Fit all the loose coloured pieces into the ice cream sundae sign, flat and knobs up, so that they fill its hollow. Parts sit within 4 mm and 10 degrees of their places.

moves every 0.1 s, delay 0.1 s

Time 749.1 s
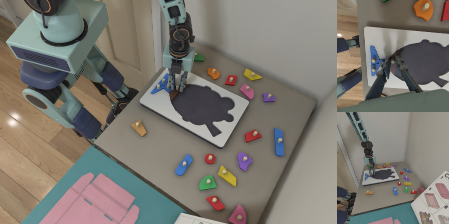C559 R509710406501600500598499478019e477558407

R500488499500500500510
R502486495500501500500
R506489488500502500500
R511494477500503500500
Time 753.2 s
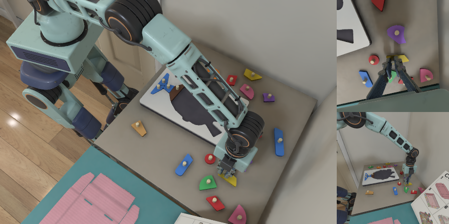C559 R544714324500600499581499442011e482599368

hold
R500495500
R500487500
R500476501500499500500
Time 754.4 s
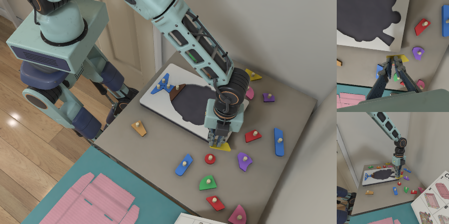C559 R534700350502600499600498496010e473572376

R479500556501464501500e490479513
R479500555500464501500e491481513
R479500554500465501500
R479500555501465501500
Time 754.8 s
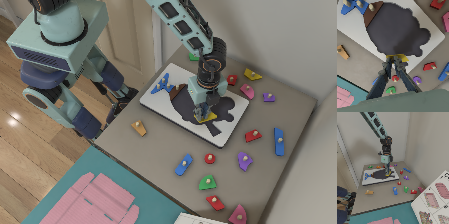C559 R525701375502600499588499548010e469563383

R479500553501466501500
R481501549501468501500
R484502541501473500500
R488506531501480500500
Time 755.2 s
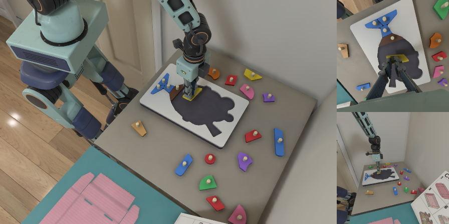C559 R518701396501600500556499583010e468558390

R492508521501487501500
R496510512500493501500
R499510504
R500509500
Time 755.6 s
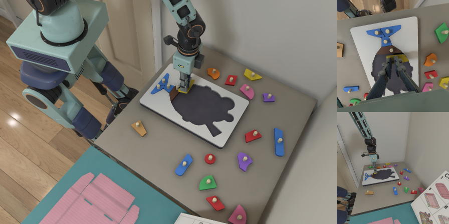C559 R515705402501600500544500590010e471559392

R500507499
R500505500
hold
hold
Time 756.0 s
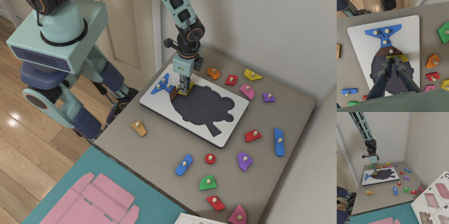C559 R515707402501600500545500589010e473561392

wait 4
R500501499
R500502499
R500504499
R500505500
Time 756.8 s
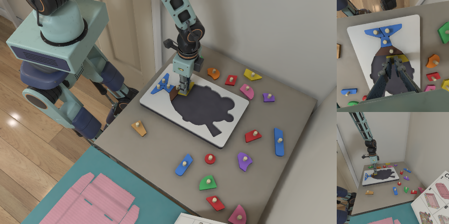C559 R515708402501600500545500589010e473561392

R500505500500499500500
R500504501
R500504501
R500503501
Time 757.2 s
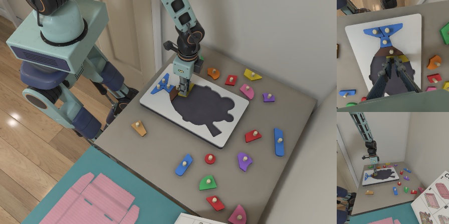C559 R515710402501600500544500590010e475562392

R500502500
hold
hold
R500501500500500500510
R500501500500500500508
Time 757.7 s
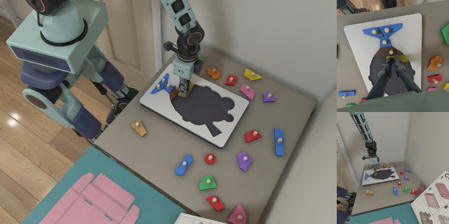C559 R515710402501600500544499590010e475563392

hold
hold
R500498500
R500492500
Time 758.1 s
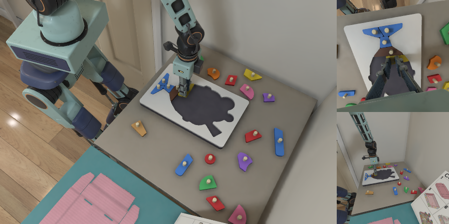C559 R515710402501600500544499590018e475562392

R502486501500499500511
R507483503500499499500e490492498
R516486505499498497500e495495503
R526494508498497496500e506500509
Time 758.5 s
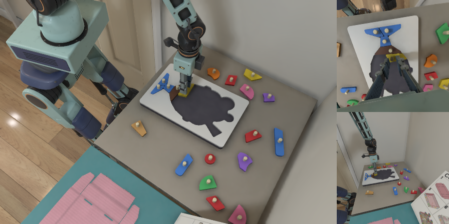C559 R518704403502600500543499590030e471559393

R537499513497495494500e514505514
R548500516497494492500
R554500518496493491500
R557500519496493490500
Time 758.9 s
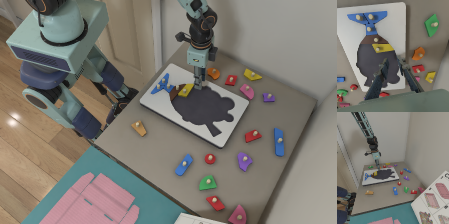C559 R535703408512599496536499593030e479563399

R557500520497493489500
R556500519497493489500
R556499519497492489500
R555499520498493489500
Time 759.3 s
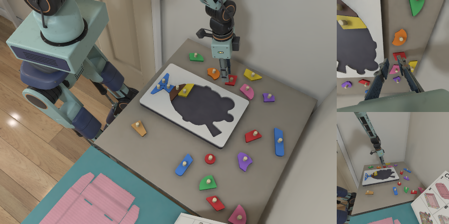C559 R560703417527596493525500597030e487570408

R548501516498494491500
R539504513498495492500e513518511
R528507509499496494500e510515508
R516508506500498496500e508511507
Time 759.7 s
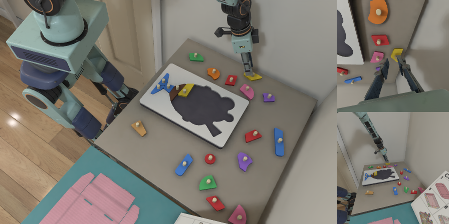C559 R579705423538592493517500599030e493578413

R508508502500499497500
R503508500
R501506500
R500504499
